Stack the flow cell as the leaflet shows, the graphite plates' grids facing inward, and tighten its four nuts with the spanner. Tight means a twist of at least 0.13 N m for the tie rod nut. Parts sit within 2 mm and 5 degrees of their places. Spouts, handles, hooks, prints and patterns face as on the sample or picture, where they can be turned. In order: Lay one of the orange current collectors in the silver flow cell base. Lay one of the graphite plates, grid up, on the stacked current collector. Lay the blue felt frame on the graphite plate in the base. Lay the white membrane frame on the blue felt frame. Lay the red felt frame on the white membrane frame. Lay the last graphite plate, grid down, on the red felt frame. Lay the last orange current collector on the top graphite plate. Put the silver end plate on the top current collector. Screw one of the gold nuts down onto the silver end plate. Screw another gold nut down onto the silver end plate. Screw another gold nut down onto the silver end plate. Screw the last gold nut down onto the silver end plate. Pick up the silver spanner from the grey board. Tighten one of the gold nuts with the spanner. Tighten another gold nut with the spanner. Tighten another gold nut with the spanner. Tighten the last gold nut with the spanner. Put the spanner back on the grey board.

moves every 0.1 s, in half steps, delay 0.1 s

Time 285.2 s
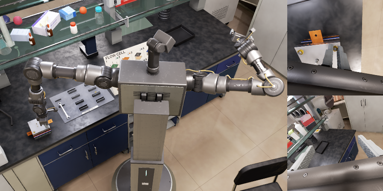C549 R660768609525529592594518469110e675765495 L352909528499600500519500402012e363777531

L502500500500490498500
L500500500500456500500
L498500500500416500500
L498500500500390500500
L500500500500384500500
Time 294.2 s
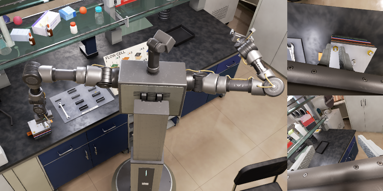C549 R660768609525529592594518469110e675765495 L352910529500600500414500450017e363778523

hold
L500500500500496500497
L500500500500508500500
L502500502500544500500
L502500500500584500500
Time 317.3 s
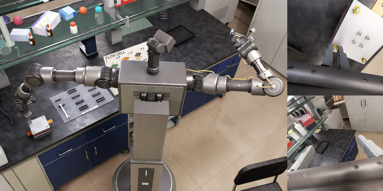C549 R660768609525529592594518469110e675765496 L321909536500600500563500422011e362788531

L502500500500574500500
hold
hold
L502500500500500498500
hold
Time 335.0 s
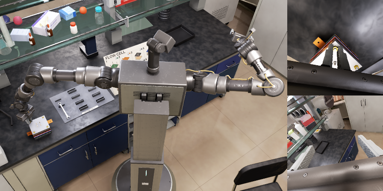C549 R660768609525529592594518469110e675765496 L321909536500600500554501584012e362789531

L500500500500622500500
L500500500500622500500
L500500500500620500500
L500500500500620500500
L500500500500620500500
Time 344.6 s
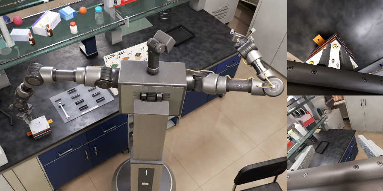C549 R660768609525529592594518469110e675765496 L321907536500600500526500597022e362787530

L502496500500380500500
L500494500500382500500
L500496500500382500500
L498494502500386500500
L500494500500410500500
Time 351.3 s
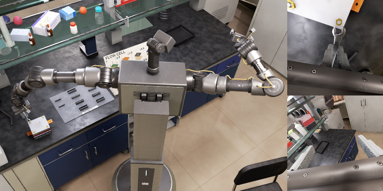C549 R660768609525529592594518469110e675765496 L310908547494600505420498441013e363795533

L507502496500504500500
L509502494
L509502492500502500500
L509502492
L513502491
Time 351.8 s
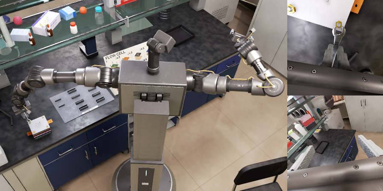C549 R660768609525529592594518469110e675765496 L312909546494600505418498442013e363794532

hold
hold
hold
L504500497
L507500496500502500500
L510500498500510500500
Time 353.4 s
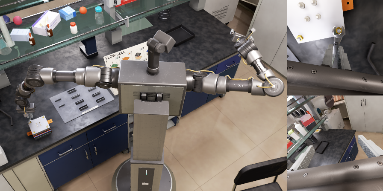C549 R660768609525529592594518469110e675765496 L319909547498600507400498493013e362790531

L516500501500540500500
L516500499500540500500
L516500499500540500500
L514502497500534500500
L510502498500524500500
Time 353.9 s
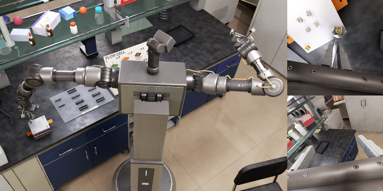C549 R660768609525529592594518469110e675765496 L323909547500600507403498525013e362788530

hold
hold
L502500500500502500500
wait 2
L506500499500512500500
L509500496500522500500
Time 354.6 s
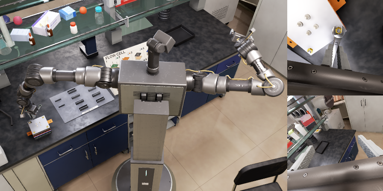C549 R660768609525529592594518469110e675765496 L324909547500600507405498532013e362788530

L513500495500532500500
L513500493500538500500
L513502493500534500500
L509502494500526500500
L505502497
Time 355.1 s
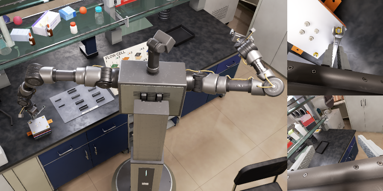C549 R660768609525529592594518469110e675765496 L326909546502600507415498552013e362787530

L504502497500508500500
hold
hold
L498502500500494500500
L496500503500488500500
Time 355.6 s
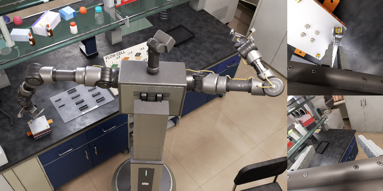C549 R660768609525529592594518469110e675765496 L327909546503600507418498557013e362787530

L497492505500488500500
L501480506500492500500
L507468505500492500500
L515462503500486500500
L524470499500474500500e502466481
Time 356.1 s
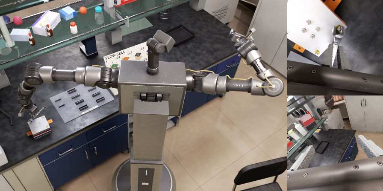C549 R660768609525529592594518469110e675765496 L326906547502600507414498551013e362784529

L530482498500464500500e502474479
L536496495500458500500e502482479
L534498495500458500500
L536502495500458498500
L535498493500458498500
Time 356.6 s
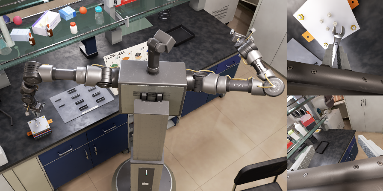C549 R660768609525529593594518469110e675765496 L334902546500600507403498524013e363778525

L538500494500456500500
L536500495500458500500
L536506495500458500500
L534512495500462500500
L524526497500474500500
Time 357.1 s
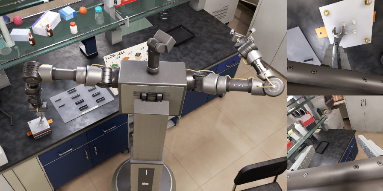C549 R661768609525529592594518469110e675765496 L342902545498600506401498489013e364775522

L512534498500486500500
L507530493
L506516491
L504504489
L503498495
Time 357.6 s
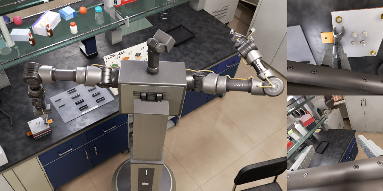C549 R660768610525529592594518469110e675765496 L346908543497600506403498476013e363779524

hold
hold
hold
L500502498
L503502495
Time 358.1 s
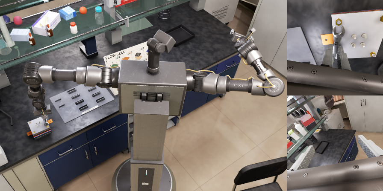C549 R660768609525529592594518469110e675765496 L346908543497600506403498476013e363779524

L504502491
L506500491
L506500491
L506500491
hold
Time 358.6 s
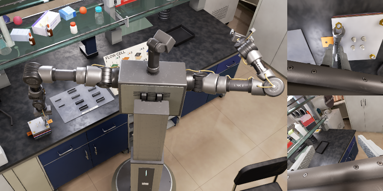C549 R660768609525529592594518469110e675765496 L347909541496600506403498476013e363779524

hold
hold
L501500496
L505500493
L507500494500510500500
L510500498502520500500
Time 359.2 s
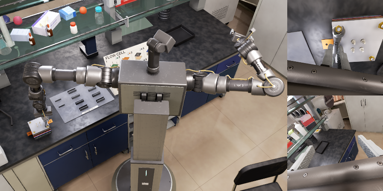C549 R660768609525529592594518469110e675765496 L348909540497600506403498476013e363779523

L511500502502530500500
L515500501500536500500
L516502501498542500500
L516500501500544502500
L516500499500542502500
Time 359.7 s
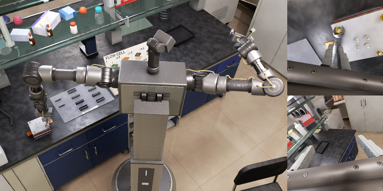C549 R660768609525529592594518469110e675765496 L351909540498600507400498500013e363778524

L516500497500542500500
L516502497500542500500
L517502494500544500500
L517502494500544500500
L515502493500542500500
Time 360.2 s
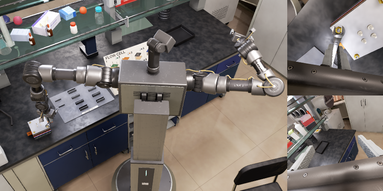C549 R661768609525529592594518469110e675765496 L355909539501600507406498534013e363778524

L511500494500534500500
L507500494500524500500
L504502497
L502502498
hold
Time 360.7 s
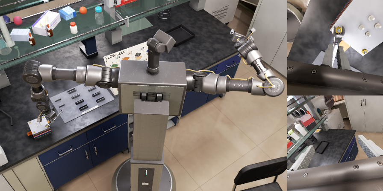C549 R660768609525529592594518469110e675765496 L357909538503600507416498555013e363777524

hold
L504502497500512500500
L507500494500520500500
L509500492500530502500
L511500492500534500500
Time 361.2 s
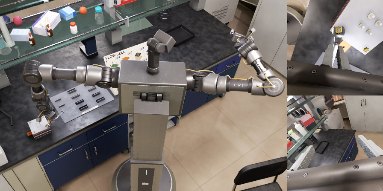C549 R660768609525529592594518469110e675765496 L358909538503600507421498561013e363777525

L509500492500530500500
L507500493500522500500
L503500495500514500500
hold
hold
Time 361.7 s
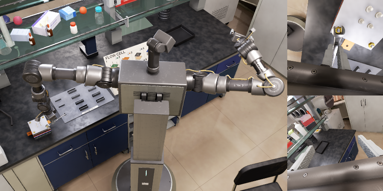C549 R660768609525529592594518469110e675765496 L360909537504600506432498574013e363777525

L498500500500496500500
L496500503500490500500
L497494505500488500500
L499486506500492500500
L502472508500496500500
L500464512
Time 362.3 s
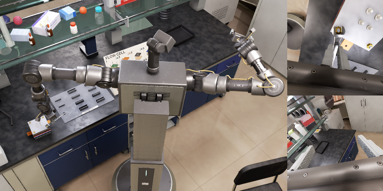C549 R660768609525529592594518469110e675765496 L359908537503600506428498570013e363776525

L485468538500492500500
L471482567500488500500
L455494593500482500500
L453502599500482500500
L457510588500484500500
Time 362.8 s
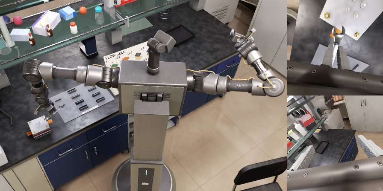C549 R661768609525529593594518469110e675765496 L355902548503600506423498564013e364774525

L467518568500488500500
L481526538500492500500
L493528514
L497522496
L496512489
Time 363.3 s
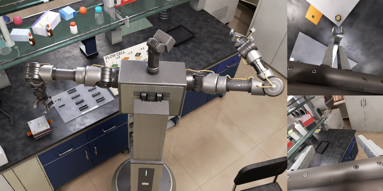C549 R660768609525529592594518469110e675765496 L348907563503600506418499557013e363783530

hold
hold
hold
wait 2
L499500496500498500500
L499502494
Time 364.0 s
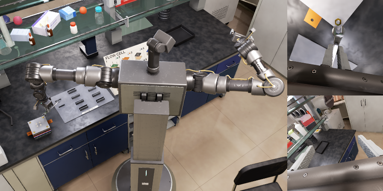C549 R660768609525529592594518469110e675765496 L347908561503600506418498557013e362784530

L498504490
L498502490502498500500
L498502488
L498500488
L498502492500500500500
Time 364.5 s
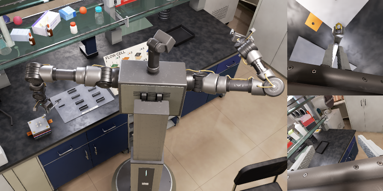C549 R661768609525529592594518469110e675765496 L346909559502600507417498555013e363784530

hold
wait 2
L499500496
L498500492500502500500
L502500489500508500500
L507500493500518500500
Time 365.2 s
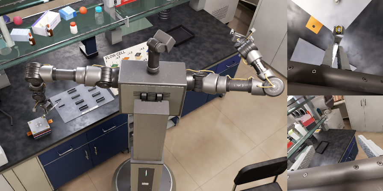C549 R660768609525529592594518469110e675765496 L346909558502600507417498556013e363784530

L511500492500530500500
L512500489500538500500
L512500489500540498500
L512500487500542498500
L512500487500542498500
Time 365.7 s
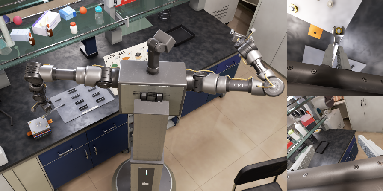C549 R660768609525529592594518469110e675765496 L348909556503600506433498574013e363783529

L509500486500542500500
L509500486500540500500
L507500486500540500500
L507500484500540500500
L507500484500542498500
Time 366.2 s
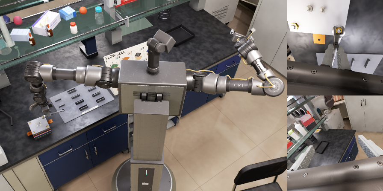C549 R660768609525529592594518469110e675765496 L350909552505600504463498593013e363782529

L505500483500542498500e500498492
L505500483500542500500
L503500483500540500500
L503500483500540500500
L502500487500532498500
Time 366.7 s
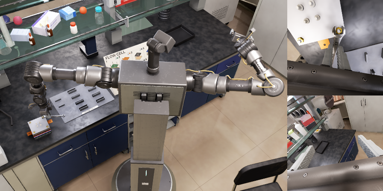C549 R660768609525529592594518469110e675765496 L351909549506600502497498600013e363781528

L502500489500522500500
L501500496500512500500
hold
hold
L502500502500494500500
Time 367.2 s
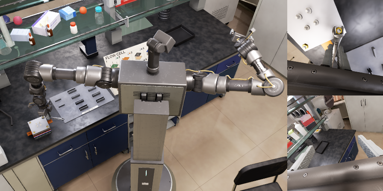C549 R660768609525529592594518469110e675765496 L351909547507600501514498599013e363781529

L503498504500488500500
L505490503
L504480501
L504466491
L502460477
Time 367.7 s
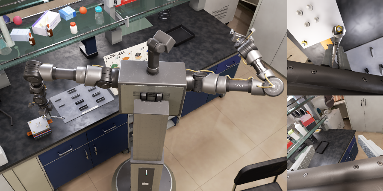C549 R660768610525529592594518469110e675765496 L352908547507600501509498600013e363779528

L499468445502502498500
L493484414502504498500
L488496390500504500500
L488502388500504500500
L488510402500504500500
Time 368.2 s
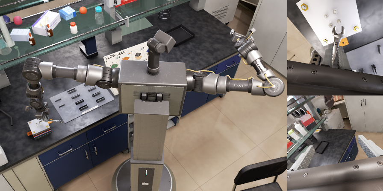C549 R661768609525529592594518469110e675765496 L351902533507600501511498599013e364772525

L493520424
L495530456
L496534482
L491524498
L490512500
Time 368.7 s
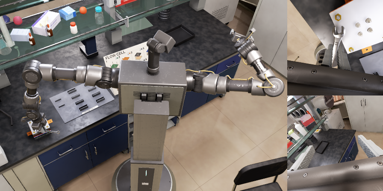C549 R660768609525529593594518469110e675765496 L349907517507600501513498599013e363777525

L491502498
hold
hold
hold
hold
